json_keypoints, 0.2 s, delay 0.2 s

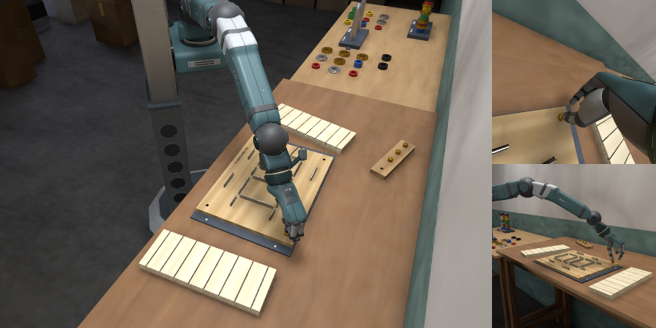R 160 -762 51, 0 0 -100, 11 -99 0, 10, tips 15 29 124, 15 65 126, 7 43 73. Base. Camera -76 -1279 769, 17 73 -66, 97 -23 0
{"arm": {"points": [160.1, -762.0, 171.2, 158.3, -747.3, 51.1, 161.7, -777.1, 51.2], "thumb": [14.7, 28.9, 124.5], "index": [15.2, 64.9, 125.5], "middle": [6.6, 43.0, 73.0]}, "base": [0.0, 0.0, 0.000]}

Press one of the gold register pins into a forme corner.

{"arm": {"points": [160.4, -763.4, 168.6, 158.5, -748.7, 48.5, 162.0, -779.1, 48.6], "thumb": [14.8, 28.7, 124.5], "index": [14.9, 64.0, 125.5], "middle": [5.7, 44.0, 74.3]}}
